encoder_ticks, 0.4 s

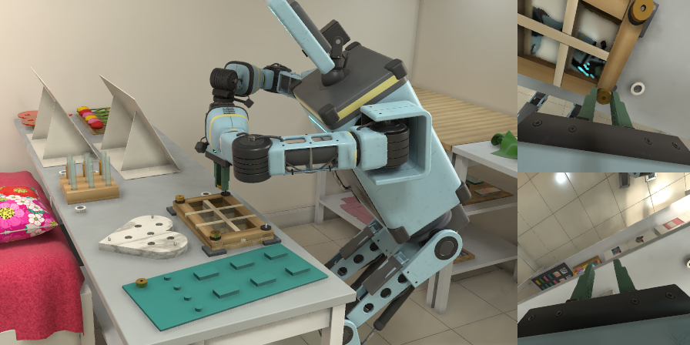R joints 107 81 -65 129 -87 98 47, 386 -374 107, 0 0 -100, -1 100 0, 35. L joints 118 2 -85 93 85 -95 114, 437 -75 67, 0 0 -100, 40 -92 0, 24. Torso joints 306. Base. Camera 708 1622 727, -21 -92 -34, -98 21 3
3268,2974,1304,3515,1063,3164,2582,35,3388,2066,1084,3106,3011,964,3348,24,306,0,0,2048

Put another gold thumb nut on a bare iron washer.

3268,2974,1304,3515,1063,3164,2582,35,3385,2061,1083,3120,3009,963,3367,0,306,0,0,2048
